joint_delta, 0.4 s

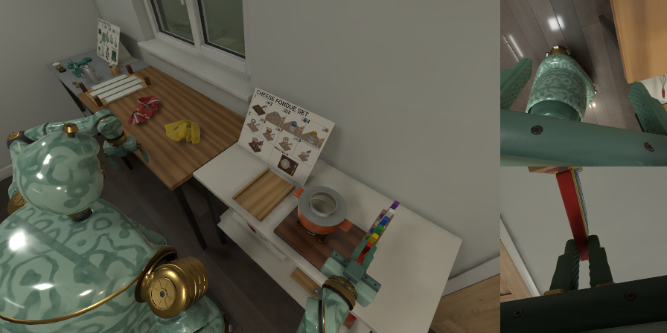R joints 137 141 -103 130 68 -32 -158, 377 -601 261, 95 -31 -6, 31 95 0, 12. L joints 110 70 -86 126 -122 119 -122, 417 297 138, -1 -1 -100, 65 -76 0, 110. Torso joints 218. Base. Camera 59 -458 824, 59 31 -75, 43 -90 -4

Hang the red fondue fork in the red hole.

R492499502501495506506514 L500500500500500500500500 B500500500
